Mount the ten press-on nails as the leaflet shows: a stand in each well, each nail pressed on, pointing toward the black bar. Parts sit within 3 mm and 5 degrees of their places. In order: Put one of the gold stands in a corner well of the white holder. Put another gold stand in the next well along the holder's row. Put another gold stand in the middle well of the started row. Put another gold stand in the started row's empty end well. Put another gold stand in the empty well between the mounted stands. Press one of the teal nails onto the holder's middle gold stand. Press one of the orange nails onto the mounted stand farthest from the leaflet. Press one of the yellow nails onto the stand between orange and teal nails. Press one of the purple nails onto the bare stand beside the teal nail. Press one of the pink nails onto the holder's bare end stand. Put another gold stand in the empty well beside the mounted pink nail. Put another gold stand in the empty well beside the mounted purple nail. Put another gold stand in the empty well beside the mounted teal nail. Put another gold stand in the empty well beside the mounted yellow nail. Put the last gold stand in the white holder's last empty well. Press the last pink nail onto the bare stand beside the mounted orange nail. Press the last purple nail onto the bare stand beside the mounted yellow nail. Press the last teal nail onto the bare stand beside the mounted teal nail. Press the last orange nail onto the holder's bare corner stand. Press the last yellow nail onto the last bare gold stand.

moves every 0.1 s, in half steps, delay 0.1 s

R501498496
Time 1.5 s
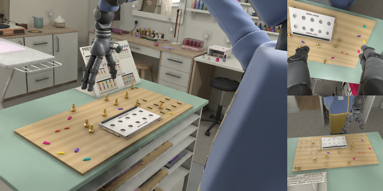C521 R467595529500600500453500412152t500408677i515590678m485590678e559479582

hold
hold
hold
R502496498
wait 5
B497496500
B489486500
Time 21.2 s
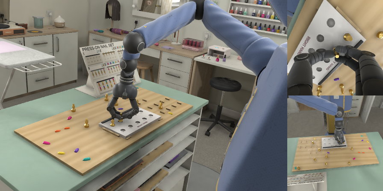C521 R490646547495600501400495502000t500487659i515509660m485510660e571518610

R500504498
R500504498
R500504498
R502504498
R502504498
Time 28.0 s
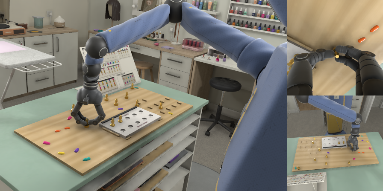C521 R453650534495600501401495510001t500487658i515510660m485511660e541522590

R502490498
R508478503
R527454513
R551434527
R583434547e580456551
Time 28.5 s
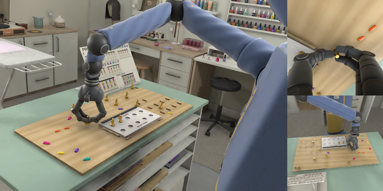C521 R455645535495600501401495510001t500487658i515510660m485511660e544519591

R607452560e599464563
R618474567e610482570
R622494570e614498571
R613504563e603508561
R596512551e586514549
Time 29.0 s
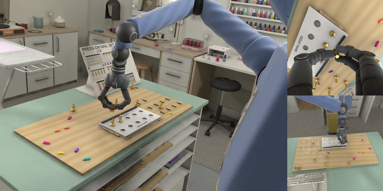C521 R483635550494600501401494510001t500487658i515510660m485511660e572512608

R564534534e549522530
R532550516
R511544505
R504530501
R502512498
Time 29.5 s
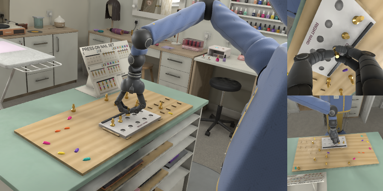C521 R498644558495600501401495510001t500487658i515510660m485511660e584518616

hold
hold
hold
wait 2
R499498496
hold
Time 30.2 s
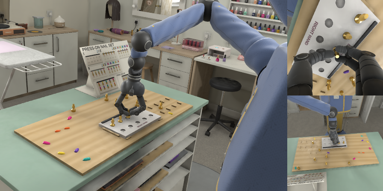C521 R498646558495600501401495510001t500487658i515510660m485511660e584519617

hold
hold
hold
R500502498
R500504498
R500504498
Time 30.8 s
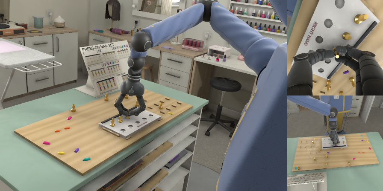C521 R498646558495600501401495510001t500487658i515510660m485511660e583520616

R500504498
R500504498
R501504496
R501502496
R500502498
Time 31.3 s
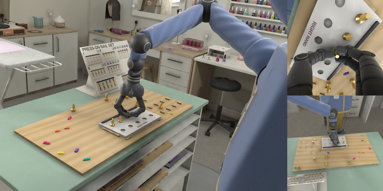C521 R498648558495600501401495510001t500487658i515510660m485511660e582521617

R500504498
hold
hold
R500500498
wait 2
Rt500501500m500500499
Rt500497500i500504500m500504500
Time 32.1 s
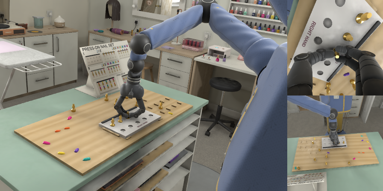C521 R498649558495600501401495510000t500487658i515510660m485511660e582521617

Rt500492501i500509500m500508500
Rt500491500i500510500m500509500
Ri500508500m500507500
Rt500497500i500504500
hold
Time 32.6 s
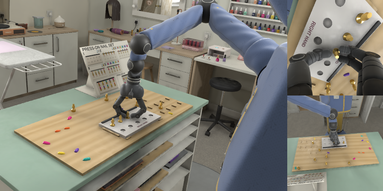C521 R498649558495600501401495510018t500479658i515519660m485519660e582521617

hold
R502492498
R502484498
R500472498e505480495
R500458498
R503460508
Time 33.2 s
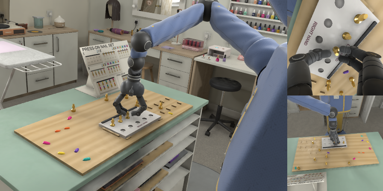C521 R498645558495600501401495510020t500478659i515520660m485520660e583519616

R508476529500502500500
R515490558500504500500
R521496589500506500500e561506524
R526498612502508500500e573508527
R529496625502508500500e577516528
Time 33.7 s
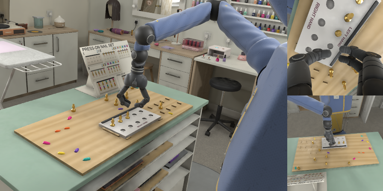C521 R502640574495600501401495514020t500478659i515520660m485520660e594518620

R527498620502506500500e570518523
R523498604502506500500e558514517
R517498575e539510511
R511496542502502500500e522504505
R504498517
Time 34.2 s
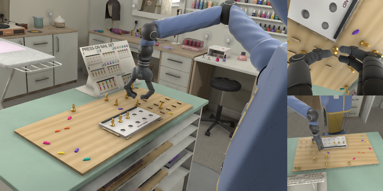C521 R508640599495600501402495518020t500478659i515520660m485520660e612522625

hold
R500498498
hold
hold
R500504498
R500514498
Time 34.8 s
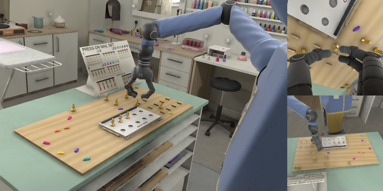C521 R508640602495600502402495519020t500478659i515520660m485520660e613522625

R501526496
R501530496
R500530498
R500526498500502500500
R500516498
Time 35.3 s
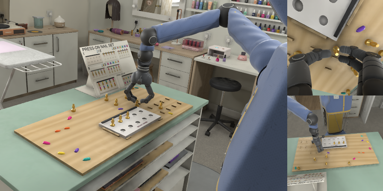C521 R508648602495600502402495519020t500478659i515520660m485520660e611526626

R502508498500500500500
R502502498
hold
Rt500506500i500496500m500496500
Rt500507500i500495500m500495500
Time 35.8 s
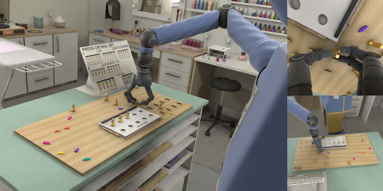C521 R509650602495600501402495519020t500478659i515520660m485520660e611527627

hold
Rt500504500i500495500m500495500
Rt500503500i500495500m500495500
Rt500503500i500495500m500495500
Rt500503500i500495500m500495500
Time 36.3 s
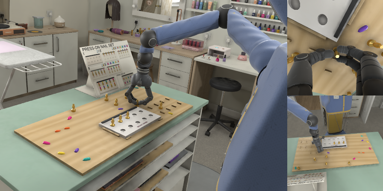C521 R508650602495600502402495519006t500486659i515514660m485514660e611527627

Rt500501500i500495500m500495500
Ri500499500m500499500
Rt500500499i500500499
hold
Rt500502499i500499499m500499499
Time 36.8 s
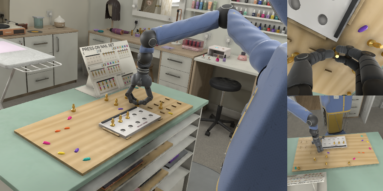C521 R508650602495600502402495519001t500487659i515511660m485510660e611527627

hold
hold
R500488498
R501474496e502484496
R504454484e507476495
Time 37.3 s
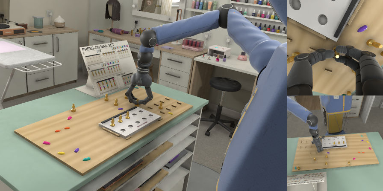C521 R508649602495600502402495519000t500488659i515511660m485510660e611527627

R508444469e509472493
R518454438e503476492
R525476412e493484493
R523504410e482496496
R519524426e478506497
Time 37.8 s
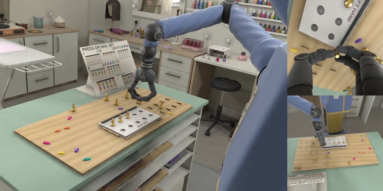C521 R512639588495600502402494519000t500488659i515511660m485510660e612521625

R512530455
R505526480
R503514494
hold
hold
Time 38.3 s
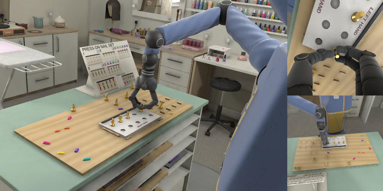C521 R514646580495600502402495519000t500488659i515511660m485510660e608523625

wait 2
R500500498
R502504498
R502504498
R500504498
R500504498
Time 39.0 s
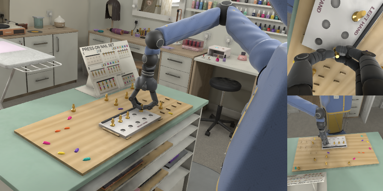C521 R514646580495600501402495519000t500488659i515511660m485510660e608523625

R500504498
R500504498
R500504498
R500504498
R500504498
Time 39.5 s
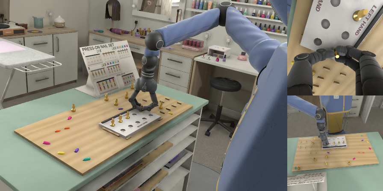C521 R514648580495600502402495519000t500488659i515511660m485510660e608524625

hold
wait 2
Rt500500499m500500499
Rt500496500i500504500m500504500
Rt500492501i500508501m500508501
Rt500491502i500510501m500509501
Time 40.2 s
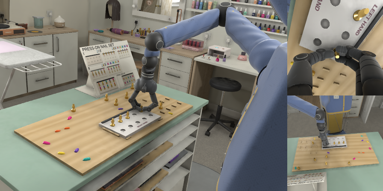C521 R514649580495600502402495519001t500487658i515511660m485511659e607525625

Rt500494500m500508500
Ri500504500m500504500
hold
hold
R500492498
R500484498
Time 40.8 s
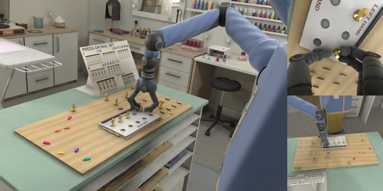C521 R514649580495600502402495519019t500478658i515520660m485520660e607525625

R498470500
R492452503e501472490
R472450515
R444464529
R416482546e446490483
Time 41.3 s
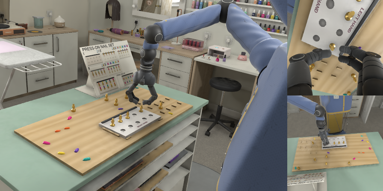C521 R510639583495600502402495519019t500478658i515520660m485520660e608520624

R396492555e426492477
R394498557e426496477
R405500552e432502477
R430502540e450504484
R463510522
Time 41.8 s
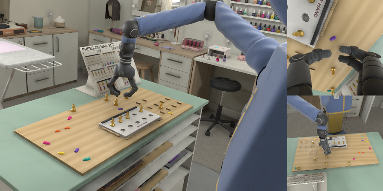C521 R484638598496600501402496519019t500478658i515520660m485520660e590518619

R485510508
R496504501
hold
hold
R501506496
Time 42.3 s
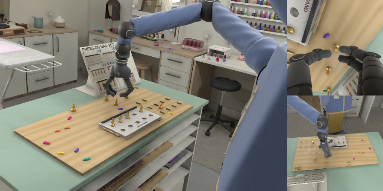C521 R480640600495600501402495519019t500478658i515520660m485520660e586520617

R500514498
R500526498
R502532498
R502530498
R500526498
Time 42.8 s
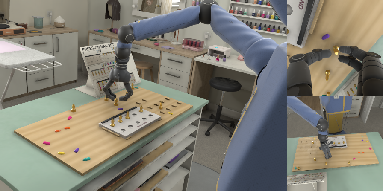C521 R480647600495600502402495519019t500478658i515520660m485520660e585523618

R500518498
R500508498
hold
hold
Rt500506500i500495500m500496500
Rm500495500
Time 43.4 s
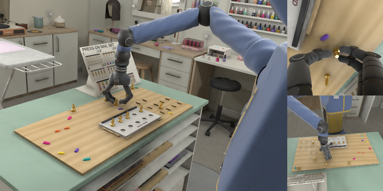C521 R480650600495600502402495519019t500478658i515520660m485520660e584526619

Rt500506500i500495500m500495500
Rt500504500i500494500m500495500
Ri500494500m500495500
Rt500503500i500494500m500495500
Rt500503500i500494500m500495500
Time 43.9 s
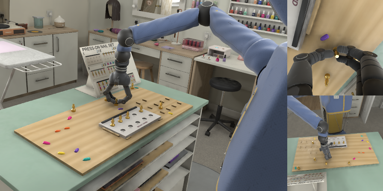C521 R480650600495600502402495519006t500485659i515514661m485514660e584526619

Rt500499500m500495500
Rt500500499i500499499m500499499
hold
Rt500503499i500499499m500499499
hold
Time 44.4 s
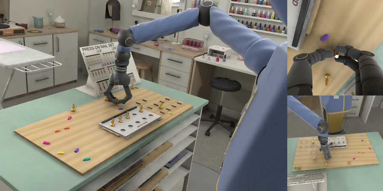C521 R480650600495600502402495519001t500486658i515509660m485510660e584526619

hold
R502488496i500498499e499490496
R505476493
R517458478
R533446460
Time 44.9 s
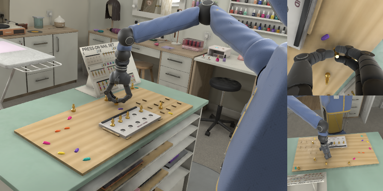C521 R481648600495600502402495519000t500487658i515509661m485510660e584524618

R557452435e536472505
R576472411e537478507
R583488402e535490508
R581500405e525498507
R564516423e511506505
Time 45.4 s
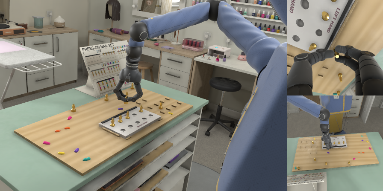C521 R494639584494600502402494519000t500487658i515509661m485510660e595518620

R543528447e499512504
R524532471
R510524487
hold
R500502498
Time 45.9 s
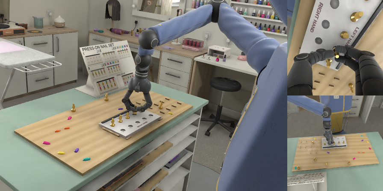C521 R506645569495600502402495519000t500487658i515509660m485510660e595521621

R500498498
hold
hold
R500500498
R500502498
R500504498
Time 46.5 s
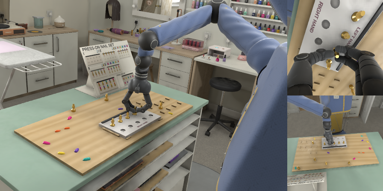C521 R506646569495600502402495519000t500487658i515509660m485510660e595521621

R500504498
R500504498
R500504498
R500504498
R500504498
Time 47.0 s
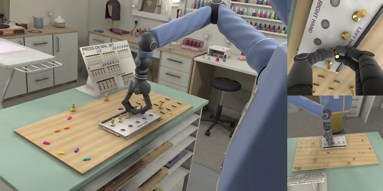C521 R506648569495600502402495519000t500487658i515509660m485510660e595522621

R500504498
R502504496
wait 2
R500500498
hold
Rt500501500
